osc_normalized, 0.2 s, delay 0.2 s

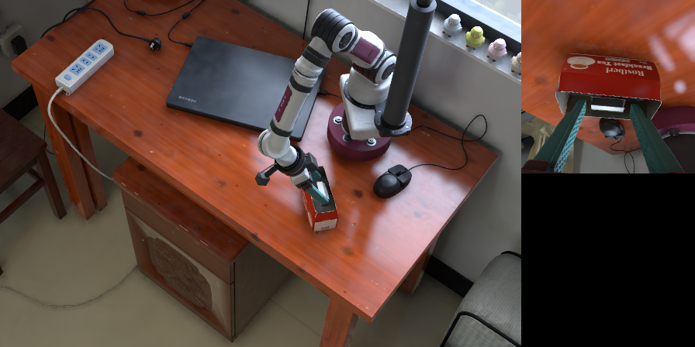R 144 206 87, -49 -4 -87, 10 -100 0, 60. Camera 439 1231 1744, -8 -54 -84, -99 11 2

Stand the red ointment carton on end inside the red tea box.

[0.011, 0.001, 0.203, -0.003, 0.007, 0.005, -0.50]
